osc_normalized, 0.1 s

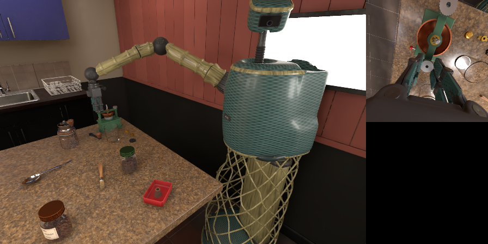R 881 -532 170, 0 0 -100, -40 91 0, 27. Base. Camera 730 838 637, -29 -86 -41, -95 32 0

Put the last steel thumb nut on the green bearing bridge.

[0.000, 0.000, 0.000, 0.000, 0.000, 0.058, 0.25, 0.000, 0.000, 0.000]
